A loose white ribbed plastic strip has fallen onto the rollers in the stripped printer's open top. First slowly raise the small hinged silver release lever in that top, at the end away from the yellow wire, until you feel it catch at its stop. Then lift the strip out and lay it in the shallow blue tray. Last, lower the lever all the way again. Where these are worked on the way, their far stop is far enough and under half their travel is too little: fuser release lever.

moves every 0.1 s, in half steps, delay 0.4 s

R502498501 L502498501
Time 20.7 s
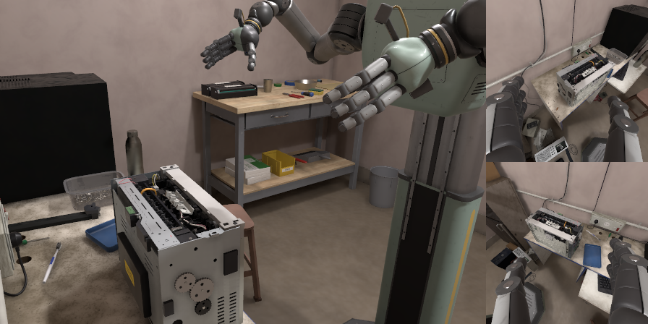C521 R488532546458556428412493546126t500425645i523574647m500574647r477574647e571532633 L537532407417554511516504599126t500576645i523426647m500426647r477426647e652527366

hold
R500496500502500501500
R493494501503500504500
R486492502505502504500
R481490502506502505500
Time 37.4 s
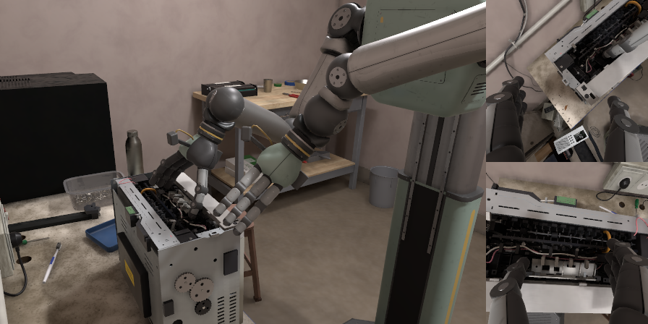C521 R462596453452585479438485577122t500429645i523570647m500570647r477570647e536581525 L498586416436576490519528594126t500576645i523426647m500426647r477426647e596495378

Rt500498500
Rt500502500i500499500m500499500r500499500
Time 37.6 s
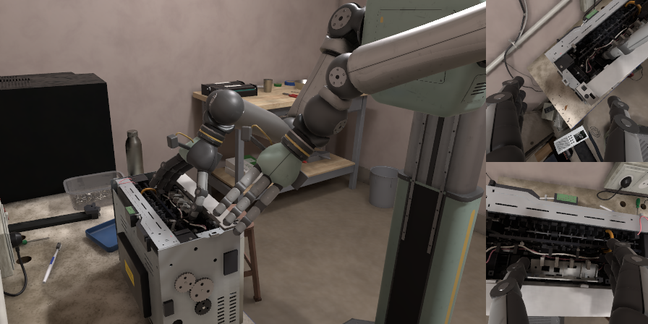C521 R462598453452585478438485577122t500430645i523570647m500570647r477570647e535581526 L498586416436576490519528594126t500576645i523426647m500426647r477426647e596495378

Rt500505500i500495500m500495500r500495500
R505498498t500509500i500492500m500492500r500492500
Rt500510500i500490500m500490500r500490500
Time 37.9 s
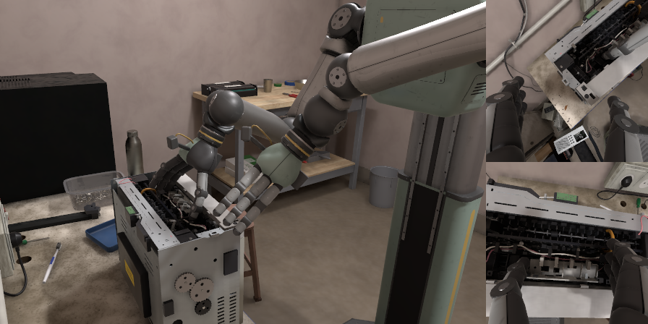C521 R462598453452585478438485577122t500430646i523570647m500570647r477570647e535581526 L498586416436576490519528594126t500576645i523426647m500426647r477426647e596495378

R503496499t500508500i500489500m500489500r500489500
R503496499t500506499i500496499m500496499r500496499
Rt500493500i500496500m500496500r500502500
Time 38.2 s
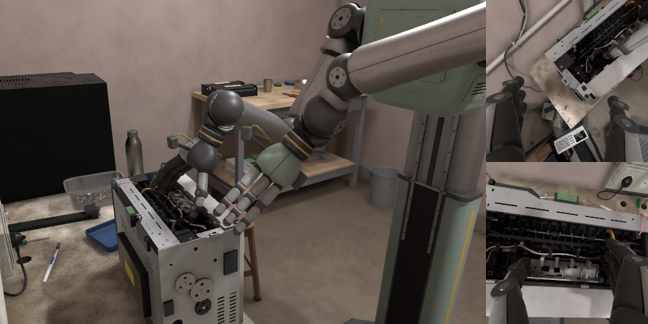C521 R462598453452585478438485577116t500433646i523566647m500566647r477566647e535581526 L498586416436576490519528594126t500576645i523426647m500426647r477426647e596495378

Rt500497500i500501500m500501500r500498500
R502498501t500502501i500498500m500498500r500495501
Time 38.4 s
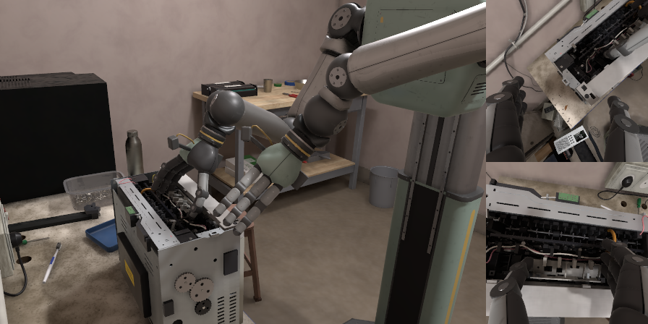C521 R462598453452585478438485577104t500438646i523560647m500560647r477561647e535581526 L498586416436576490519528594126t500576645i523426647m500426647r477426647e596495378

Rt500511501i500495500m500495500r500491501
Rt500512501i500493500m500493500r500492501
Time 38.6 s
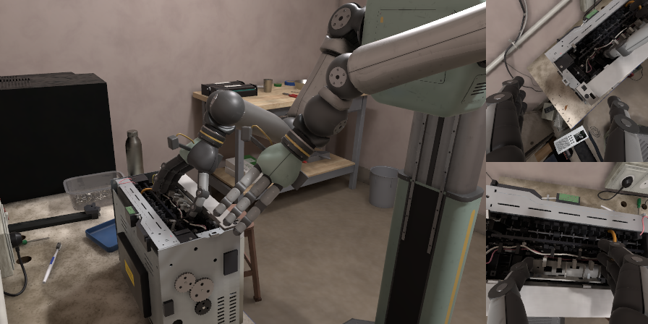C521 R462598453452585478438485577100t500439645i523556647m500556647r477561646e535581526 L498586416436576490519528594126t500576645i523426647m500426647r477426647e596495378

Rt500511501r500491501
Rt500510501i500495500m500495500r500488501
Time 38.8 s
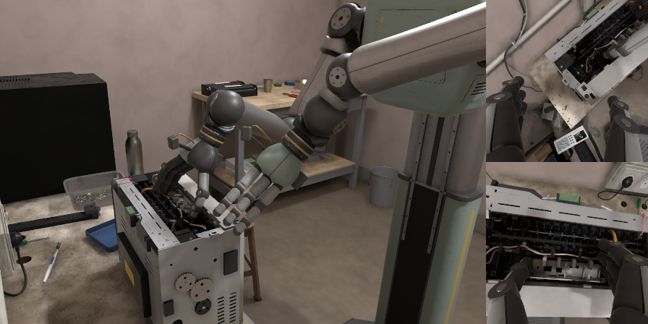C521 R462598453452585478438485577104t500435645i523556647m500556647r477561646e535581526 L498586416436576490519528594126t500576645i523426647m500426647r477426647e596495378

R504496502i500496500m500496500r500486501
R504492502t500510500r500485501
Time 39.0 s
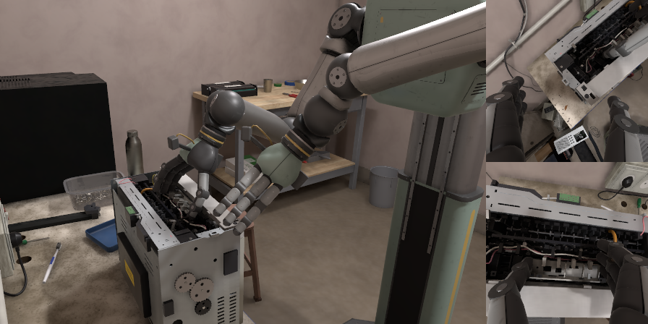C521 R462598452452585478438485577098t500438646i523554647m500554647r477560646e535581526 L498586416436576490519528594126t500576645i523426647m500426647r477426647e596495378

R502488501i500498500m500498500
R501480503t500509500r500488501
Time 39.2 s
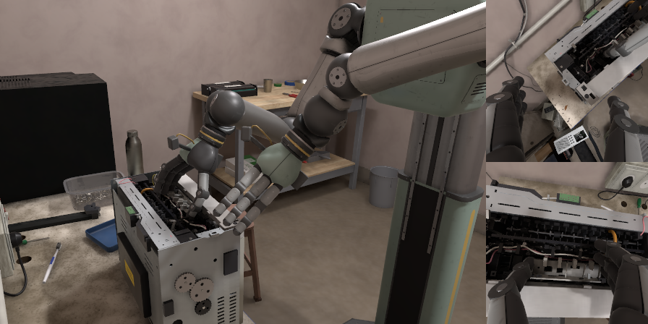C521 R462598452452585478438485577093t500440646i523550647m500550647r477561646e535581526 L498586416436576490519528594126t500576645i523426647m500426647r477426647e596495378

R501472503t500506501i500501500m500501500r500489501
R502462501t500504501i500502500m500502500r500490501
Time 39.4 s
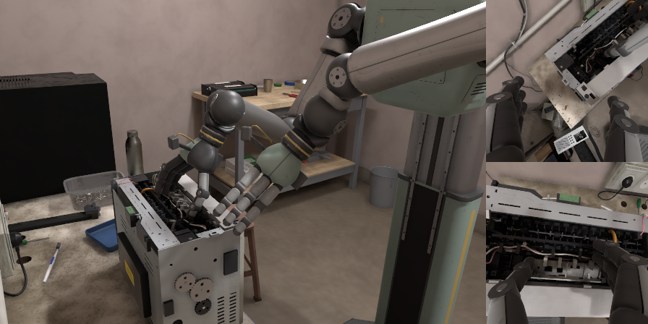C521 R462597452452585478438485577090t500440646i523548647m500548647r477561646e535581526 L498586416436576490519528594126t500576645i523426647m500426647r477426647e596495378

R502454501t500503501i500503500r500490501
R496444507502502501500m500503500r500491501
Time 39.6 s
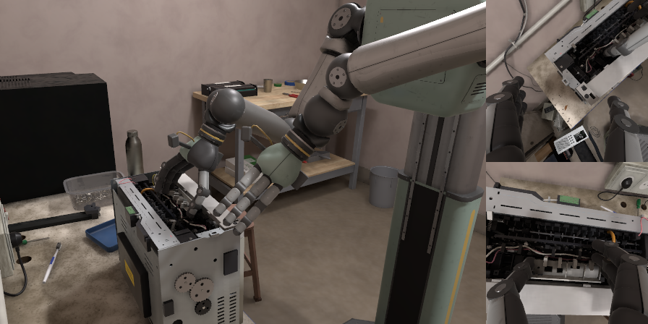C521 R462596452452585478438485577089t500440645i523547647m500547647r477561646e536581525 L498586416436576490519528594126t500576645i523426647m500426647r477426647e596495378

R489438517502506501500t500503500i500502500r500492501
R477420529500510500500
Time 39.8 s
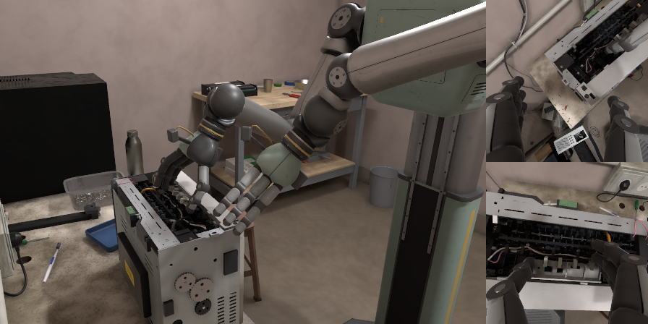C521 R462593453452585478438485577090t500440645i523547647m500547647r477561646e537581522 L498586416436576490519528594126t500576645i523426647m500426647r477426647e596495378

R470412539499510497500r500493501e483470467
R459410551499510497500i500501500e466470483
